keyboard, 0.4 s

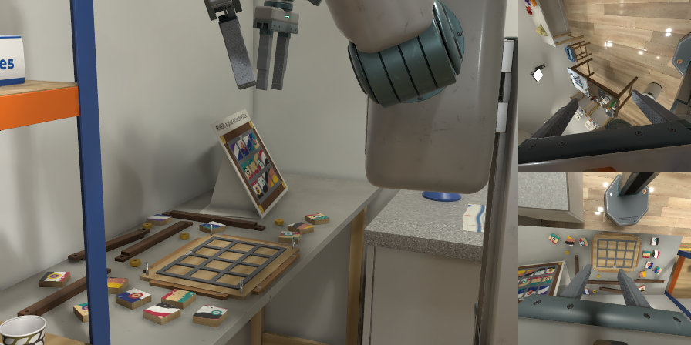R 25 134 1436, -10 99 -3, -48 -8 -87, 64. L -31 20 775, 23 64 -74, 20 71 67, 128. Base. Camera 539, 0 23 97, 100 -1 0

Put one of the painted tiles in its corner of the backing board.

R> d11 f43 w40 k4 e6 j1
